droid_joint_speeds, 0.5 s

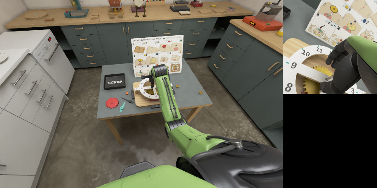R joints 27 9 95 -86 13, 609 -231 110, 0 0 -100, 97 -24 0, 40, tips 15 19 124, 24 75 125, 6 75 125, -10 40 66. Torso joints 771. Base. Camera 122 -19 669, 59 -17 -79, -27 -96 0

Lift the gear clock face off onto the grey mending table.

[-0.04, -0.01, -0.05, 0.09, -0.01, 0.58, 0.000, 0.000, 0.000, 0.000, 0.000, 0.000, 0.000, 0.000, 0.000, 0.000, 0.000, 0.000, 0.000, 0.000, 0.000, 0.000]
